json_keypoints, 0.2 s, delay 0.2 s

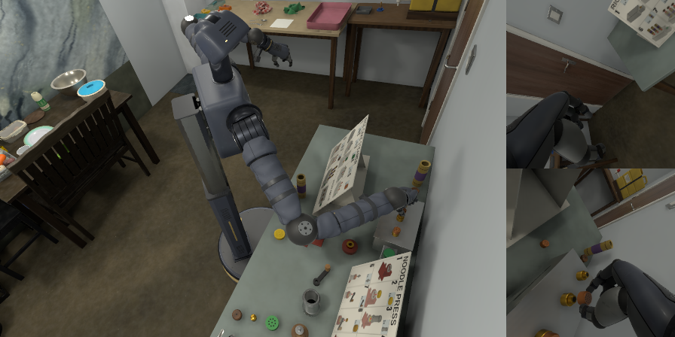R 537 -458 969, 27 -23 -93, 65 76 0, 10, tips 15 28 124, 16 63 125, 6 45 65, -10 42 58, -22 41 52. L 399 399 1172, 22 36 -91, -85 53 0, 32, tips 15 -15 124, 15 -79 126, 6 -43 74, -10 -41 66, -22 -39 59. Base. Camera -28 -922 1963, 8 67 -74, 95 -28 -15
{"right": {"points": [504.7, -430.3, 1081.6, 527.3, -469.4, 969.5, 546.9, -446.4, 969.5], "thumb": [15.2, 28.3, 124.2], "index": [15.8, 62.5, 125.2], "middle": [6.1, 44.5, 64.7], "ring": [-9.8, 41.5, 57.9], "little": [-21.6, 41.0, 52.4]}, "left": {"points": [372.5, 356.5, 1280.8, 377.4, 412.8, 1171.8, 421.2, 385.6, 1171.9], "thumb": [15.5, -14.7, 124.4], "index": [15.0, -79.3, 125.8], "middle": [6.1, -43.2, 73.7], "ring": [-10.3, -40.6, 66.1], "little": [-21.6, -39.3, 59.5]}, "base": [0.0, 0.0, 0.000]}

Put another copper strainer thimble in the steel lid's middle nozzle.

{"right": {"points": [504.0, -431.2, 1071.7, 530.2, -467.3, 959.9, 543.2, -452.0, 959.8], "thumb": [16.0, 35.6, 122.5], "index": [16.5, 56.1, 123.5], "middle": [6.0, 44.6, 64.7], "ring": [-9.8, 41.7, 57.7], "little": [-21.0, 40.2, 52.9]}, "left": {"points": [372.6, 356.5, 1280.7, 377.5, 412.7, 1171.7, 421.2, 385.6, 1171.8], "thumb": [15.8, -14.6, 124.4], "index": [15.0, -79.2, 125.8], "middle": [6.1, -43.3, 73.3], "ring": [-10.3, -40.6, 66.2], "little": [-21.5, -39.5, 59.7]}}
